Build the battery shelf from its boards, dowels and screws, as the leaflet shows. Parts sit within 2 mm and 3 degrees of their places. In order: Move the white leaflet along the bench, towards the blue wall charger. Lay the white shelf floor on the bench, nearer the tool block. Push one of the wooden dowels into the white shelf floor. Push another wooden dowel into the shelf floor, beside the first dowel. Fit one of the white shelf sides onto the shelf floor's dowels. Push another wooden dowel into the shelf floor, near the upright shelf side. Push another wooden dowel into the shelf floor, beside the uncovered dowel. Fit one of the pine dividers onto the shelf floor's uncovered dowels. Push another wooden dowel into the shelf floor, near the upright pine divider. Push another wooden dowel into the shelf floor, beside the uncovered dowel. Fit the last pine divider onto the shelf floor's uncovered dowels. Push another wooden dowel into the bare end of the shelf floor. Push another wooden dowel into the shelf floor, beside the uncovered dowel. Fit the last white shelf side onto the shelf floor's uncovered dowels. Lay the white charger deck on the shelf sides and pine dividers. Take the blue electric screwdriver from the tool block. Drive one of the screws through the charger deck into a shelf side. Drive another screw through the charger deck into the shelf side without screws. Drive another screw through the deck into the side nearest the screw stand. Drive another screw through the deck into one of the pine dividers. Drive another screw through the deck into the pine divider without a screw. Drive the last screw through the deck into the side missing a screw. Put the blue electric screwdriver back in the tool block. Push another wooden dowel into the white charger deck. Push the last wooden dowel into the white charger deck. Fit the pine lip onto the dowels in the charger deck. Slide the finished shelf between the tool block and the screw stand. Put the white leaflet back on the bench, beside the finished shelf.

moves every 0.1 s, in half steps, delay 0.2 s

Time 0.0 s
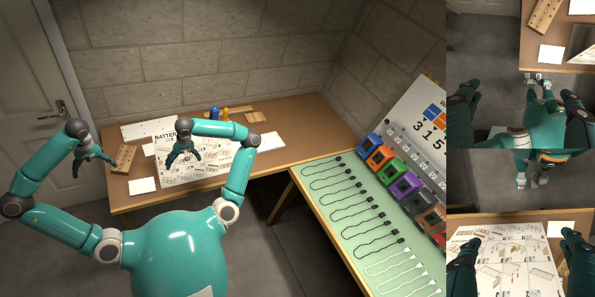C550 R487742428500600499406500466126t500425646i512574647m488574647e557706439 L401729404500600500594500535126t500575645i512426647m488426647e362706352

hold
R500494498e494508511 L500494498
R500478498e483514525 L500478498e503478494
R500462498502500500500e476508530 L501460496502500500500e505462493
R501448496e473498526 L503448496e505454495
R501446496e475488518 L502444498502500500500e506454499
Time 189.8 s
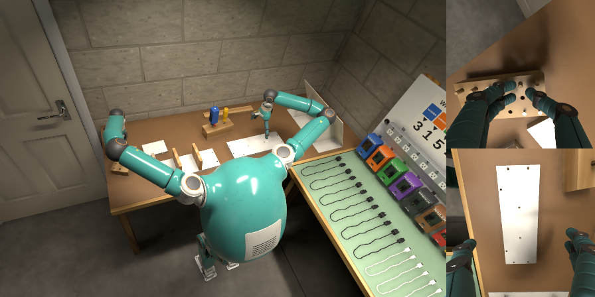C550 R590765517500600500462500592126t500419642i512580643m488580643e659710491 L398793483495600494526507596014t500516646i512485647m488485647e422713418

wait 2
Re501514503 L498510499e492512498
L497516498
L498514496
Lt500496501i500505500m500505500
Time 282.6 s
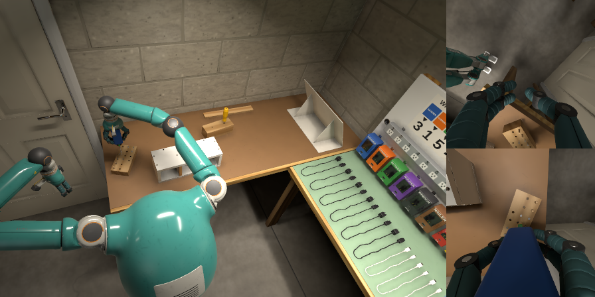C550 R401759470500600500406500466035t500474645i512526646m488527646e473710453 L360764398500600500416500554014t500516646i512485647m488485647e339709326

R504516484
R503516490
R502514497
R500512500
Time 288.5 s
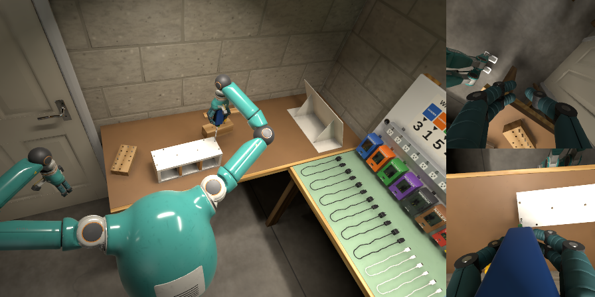C550 R525736494501600499406501466035t500474645i512526646m488527646e573706446 L360764398500600500416500555014t500516646i512485647m488485647e339708326

R500514500
R500514500
R500512500
R500508500
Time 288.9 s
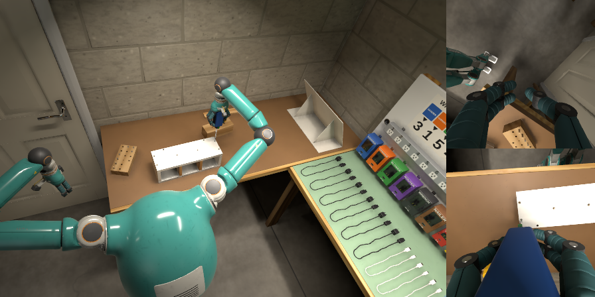C550 R525739494501600499406501466035t500474645i512526646m488527646e574707445 L360764398500600500416500554014t500516646i512485647m488485647e339708326

R500508500
R500510500
hold
R502510501
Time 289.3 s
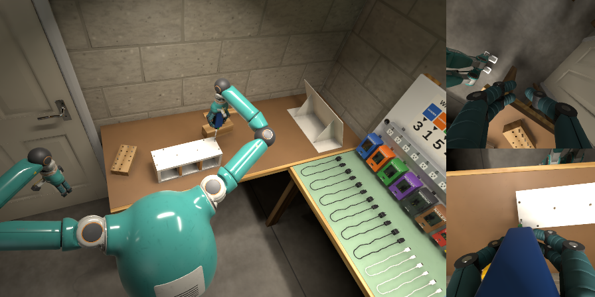C550 R525740494501600500406501466035t500474645i512526646m488527646e574707445 L360764398500600500416500554014t500516646i512485647m488485647e339708326

hold
hold
hold
R501512503
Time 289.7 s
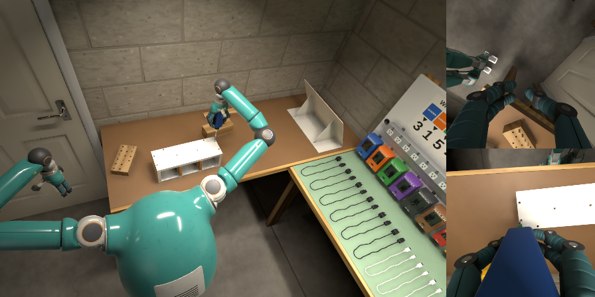C550 R525740494501600500406501465035t500474645i512526646m488527646e574707445 L360765398500600500416500554014t500516646i512485647m488485647e339708326

hold
R499514502
R499516502
R501518503
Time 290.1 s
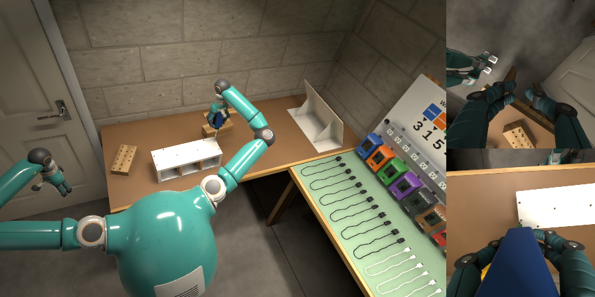C550 R525740494501600500406501465035t500474645i512526646m488527646e574707445 L360764398500600500416500555014t500516646i512485647m488485647e339708326

R501518503
R501520503m500471489
R501520503
R501522503
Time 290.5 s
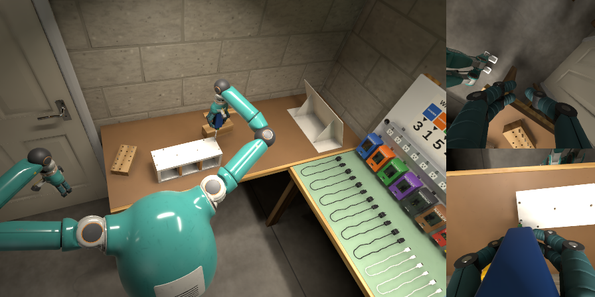C550 R525741493501600500406501465035t500474645i512526646m488527646e574708445 L360764398500600500416500554014t500516646i512485647m488485647e339708326

R501522503
hold
R503522504
hold
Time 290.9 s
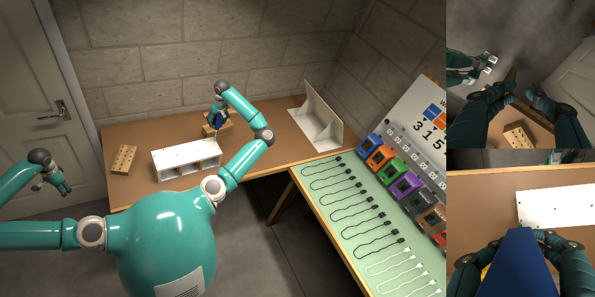C550 R525741493501600500406501465035t500474645i512526646m488527646e574708445 L360764398500600500416500554014t500516646i512485647m488485647e339708326

hold
hold
R501518503
R501518503
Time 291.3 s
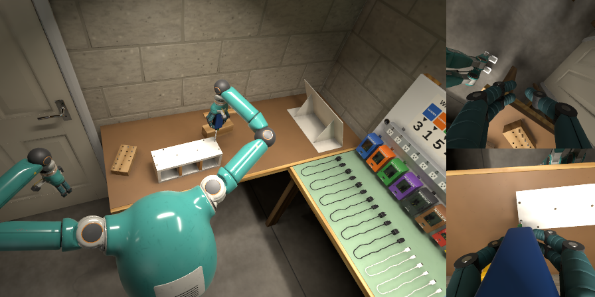C550 R525741493501600500406501465035t500474645i512526646m488527646e574708445 L360764398500600500416500555014t500516646i512485647m488485647e339708326

R501518503
R501520503
hold
R501520503
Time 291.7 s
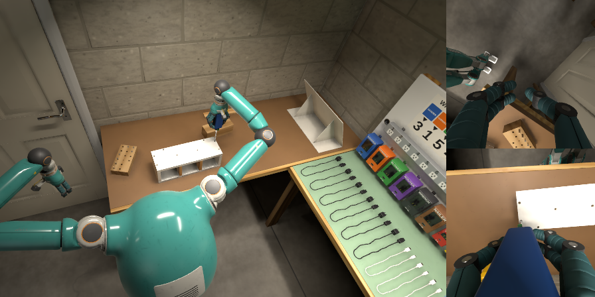C550 R525742493501600500406501465035t500474645i512526646m488527646e574708445 L360764398500600500416500555014t500516646i512485647m488485647e339708326

R501522503
hold
R501522503
R501524503
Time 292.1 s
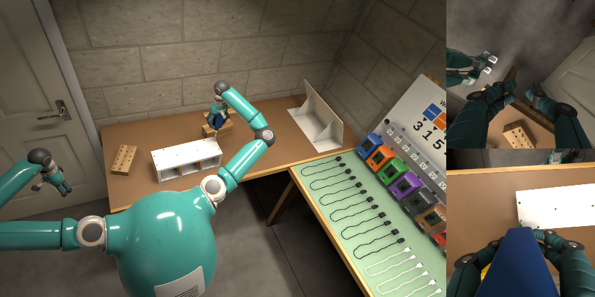C550 R525742493501600500406501465035t500474645i512526646m488527646e574708445 L360764398500600500416500554014t500516646i512485647m488485647e339708326

hold
R503524504
R503524504
R503526504
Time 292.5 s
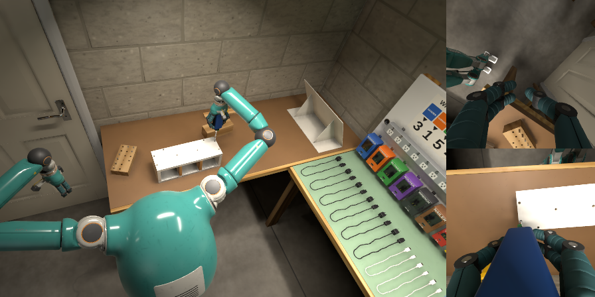C550 R525742493501600500406501465035t500474645i512525646m488527646e575708445 L360764397500600500416500554014t500516646i512485647m488485647e339708326

hold
hold
hold
R501524503
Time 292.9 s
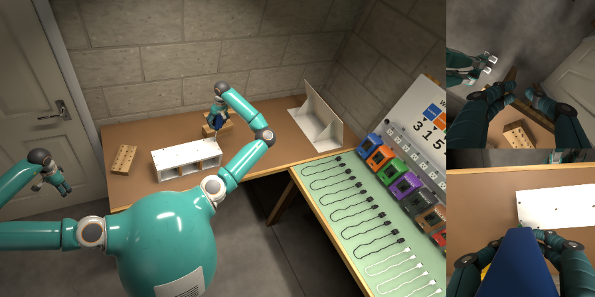C550 R525743493501600500406501465035t500474645i512526646m488527646e575708445 L360764397500600500416500554014t500516646i512485647m488485647e339708326

hold
hold
hold
hold
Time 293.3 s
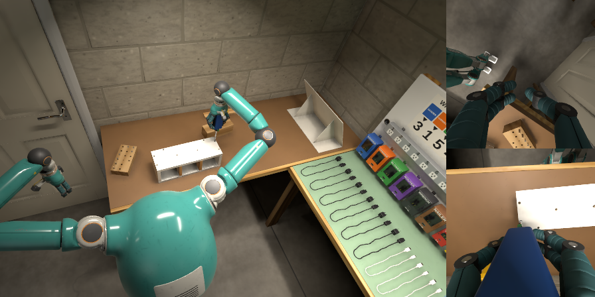C550 R525743493501600500407501465035t500474645i512525646m488527646e575708445 L360764398500600500416500555014t500516646i512485647m488485647e339708326

R503524504
hold
hold
R501524503
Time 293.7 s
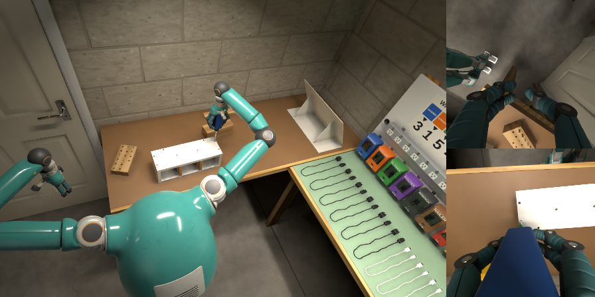C550 R525743493501600500407501464035t500474645i512526646m488527646e575708444 L360764398500600500416500555014t500516646i512485647m488485647e339708326

R501524503
hold
R503526504
hold
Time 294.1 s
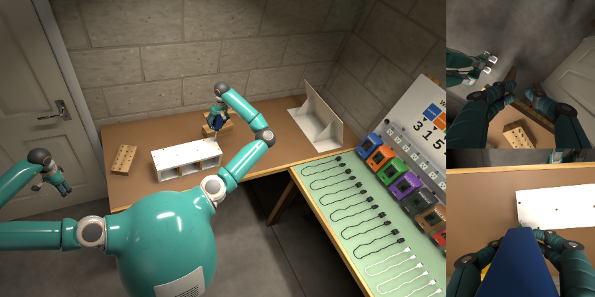C550 R525743493501600500407501464035t500474645i512525646m488527646e575708444 L360764398500600500416500554014t500516646i512485647m488485647e339708326

R501526503
R500526504
R502528505
hold
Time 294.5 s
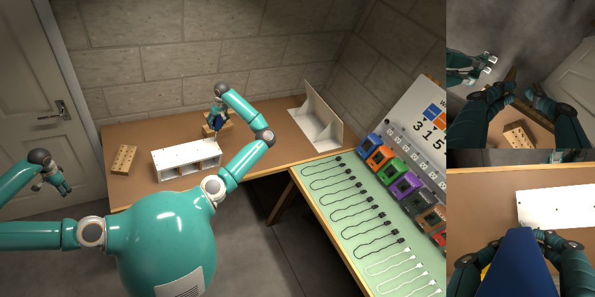C550 R525744493501600500407501464035t500474645i512525646m488527646e575708444 L360764397500600500416500554014t500516646i512485647m488485647e339708326

R503528504
hold
hold
hold
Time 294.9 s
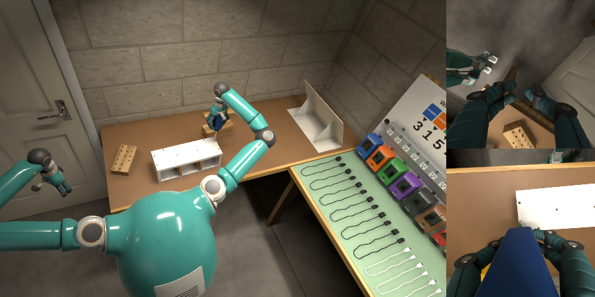C550 R525744493501600500407501464035t500474645i512525646m488527646e575708444 L360764397500600500416500554014t500516646i512485647m488485647e339708326

hold
hold
hold
R501526503
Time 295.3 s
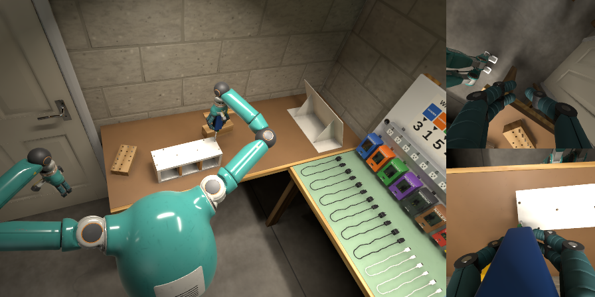C550 R525744493501600500407501464035t500474645i512525646m488527646e575708444 L360764397500600500416500554014t500516646i512485647m488485647e339708326

hold
hold
R503526504
hold
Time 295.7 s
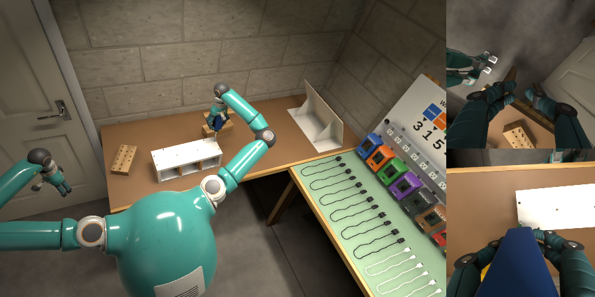C550 R525744493501600500407501464035t500474645i512525646m488527646e575709444 L360764397500600500416500555014t500516646i512485647m488485647e339708326

hold
R503526504
hold
R501526503
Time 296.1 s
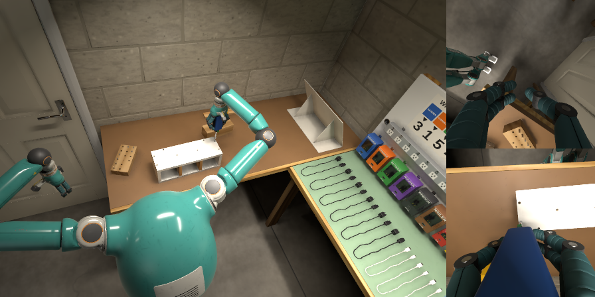C550 R525745493501600500407501464035t500474645i512525646m488527646e575709444 L360764397500600500416500554014t500516646i512485647m488485647e339708326

hold
R503528504
hold
hold
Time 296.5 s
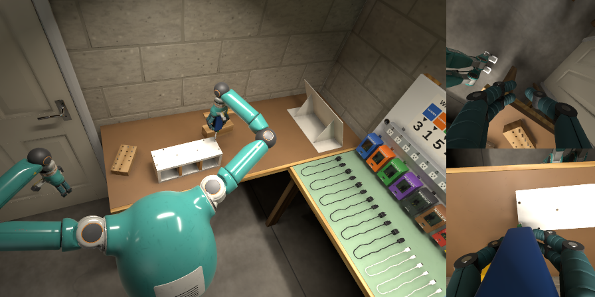C550 R525745493501600500407501464035t500474645i512525646m488527646e575709444 L360764397500600500416500554014t500516646i512485647m488485647e339708326

hold
hold
hold
hold
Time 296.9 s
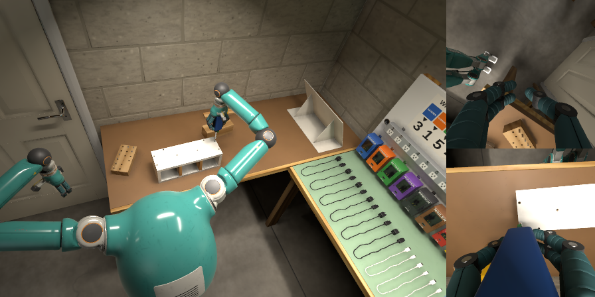C550 R525745493501600500407501464035t500474645i512525646m488527646e575709444 L360764397500600500416500554014t500516646i512485647m488485647e339708326

hold
R501526503
hold
hold
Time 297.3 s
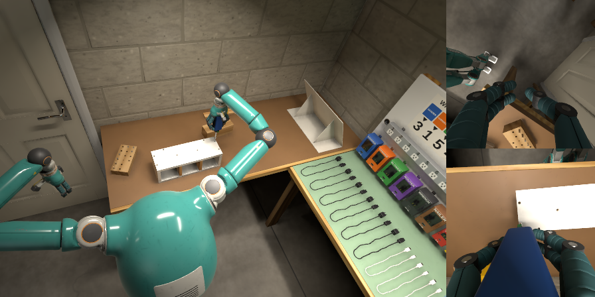C550 R525745493501600500407501464035t500474645i512525646m488527646e575709444 L360764397500600500416500554014t500516646i512485647m488485647e339708326

R502526505
hold
hold
hold
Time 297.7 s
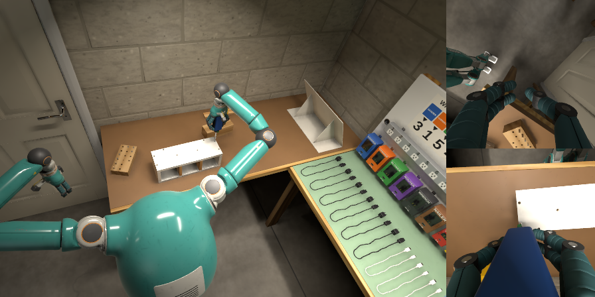C550 R525745493501600500407501464035t500474645i512525646m488527646e575709444 L360764397500600500416500554014t500516646i512485647m488485647e339708326

hold
R501526503
hold
hold
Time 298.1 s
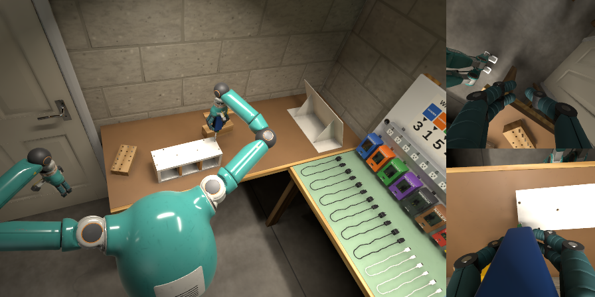C550 R525745493501600500407501464035t500474645i512525646m488527646e575709444 L360764397500600500416500554014t500516646i512485647m488485647e339708326

hold
hold
hold
hold
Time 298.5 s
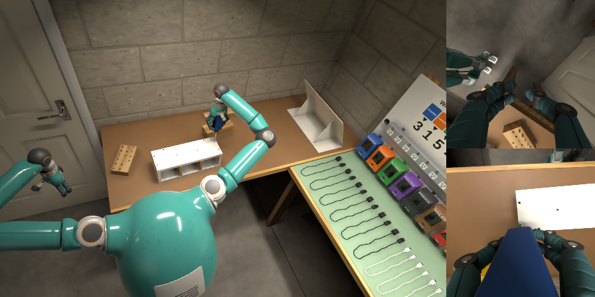C550 R525746493501600500407501464035t500474645i512525646m488527646e575709444 L360764397500600500416500554014t500516646i512485647m488485647e339708326

hold
hold
hold
hold
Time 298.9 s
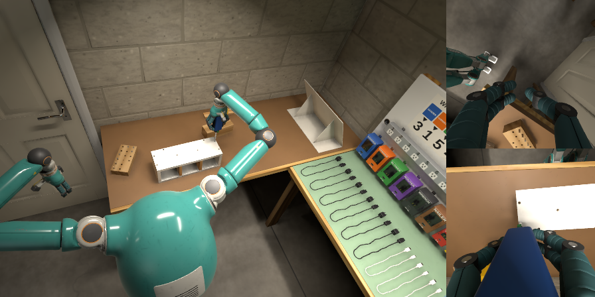C550 R525746493501600500407501464035t500474645i512525646m488527646e575709444 L360764397500600500416500554014t500516646i512485647m488485647e339708326

R503514504
R503500504
R501484503e497490498
R500470500
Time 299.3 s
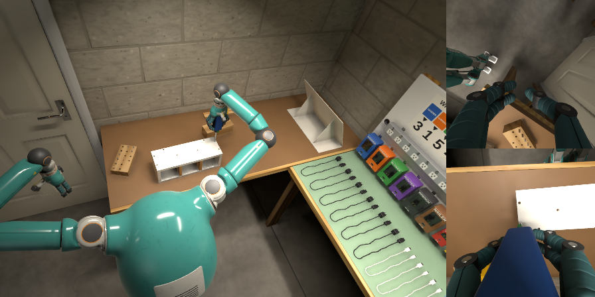C550 R525745493501600500407501464035t500474645i512525646m488527646e575709445 L360764398500600500416500554014t500516646i512485647m488485647e339709326

R500466500
R500472500
R500484500
hold
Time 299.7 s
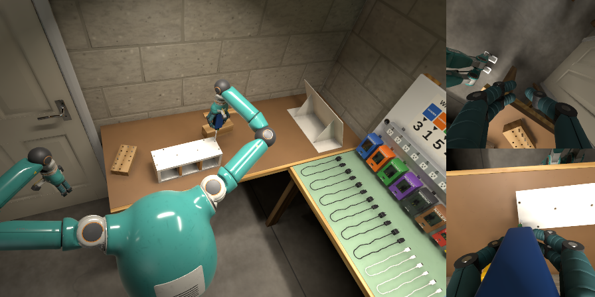C550 R525741494501600499406501466035t500474645i512526646m488527646e574707445 L360764398500600500416499554014t500516646i512485647m488485647e339709326

hold
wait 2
R499502502
hold
R500502500
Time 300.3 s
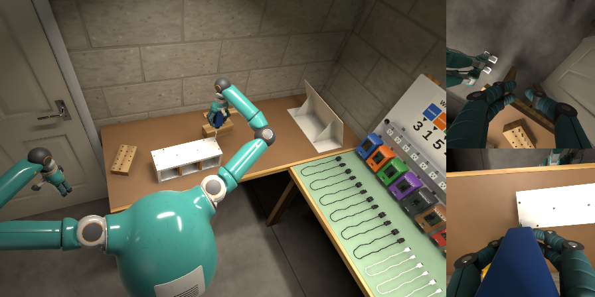C550 R525739494501600500406501466035t500474645i512526646m488527646e574707445 L360764398500600500416500554014t500516646i512485647m488485647e339709326

hold
hold
hold
R500490500
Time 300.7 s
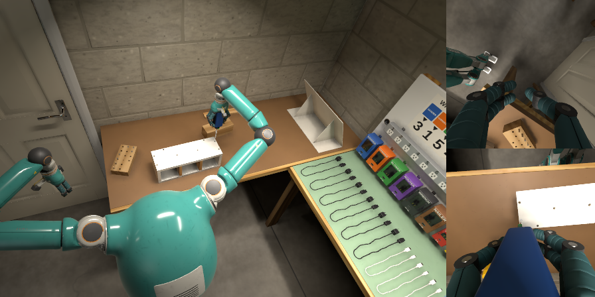C550 R525739494501600499406501466035t500474645i512526646m488527646e574707445 L360764398500600500416500554014t500516646i512485647m488485647e339709326

R500482500
R498484499
hold
hold
hold
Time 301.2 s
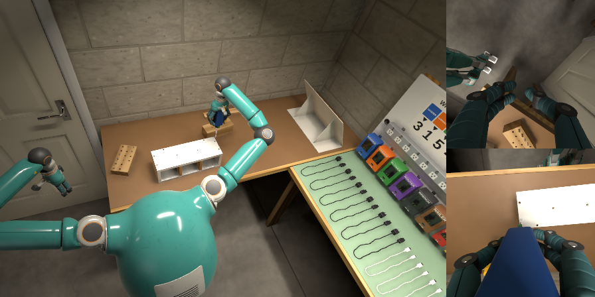C550 R525737494501600499406501466035t500474645i512526646m488527646e573706445 L360764398500600500416500554014t500516646i512485647m488485647e339709326

B500500505
B499500518
B498500536
B498501551
B497501560
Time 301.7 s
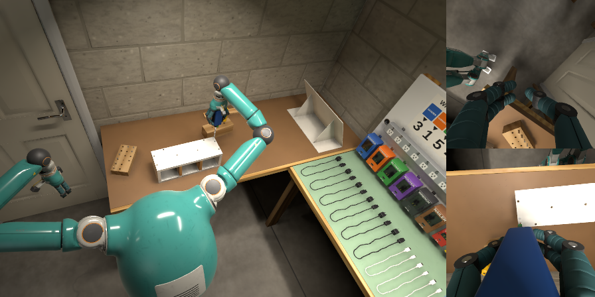C550 R522737495501600499407501464035t500474645i512526646m488527646e571706447 L359764395500600500415500553014t500516646i512485647m488485647e340709323

B497500561
B497500555
B498500542
B499500525
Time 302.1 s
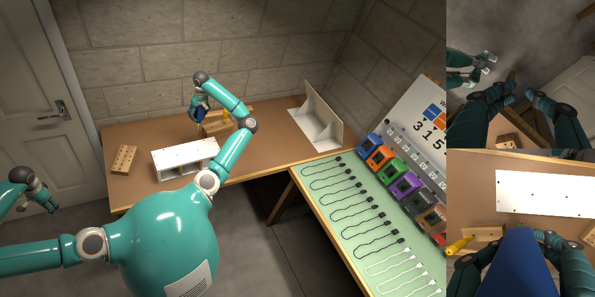C550 R497737500501600500414501448035t500474645i512526646m488527646e554706461 L353764374500600500407500538014t500516646i512485647m488485647e347709300

hold
hold
hold
hold
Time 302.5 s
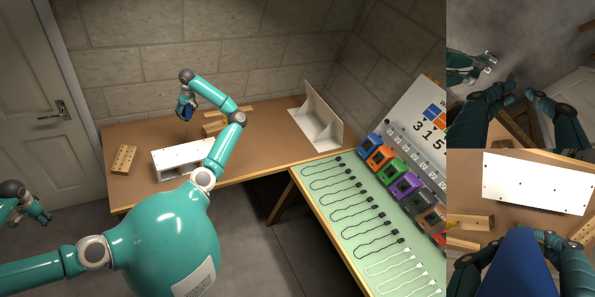C550 R485737501501600500419501442035t500474645i512526646m488527646e545706467 L352764363500600500405500530014t500516646i512485647m488485647e352709289

hold
Ri500471489
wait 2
R477502492500502500500
R453508482500504500500
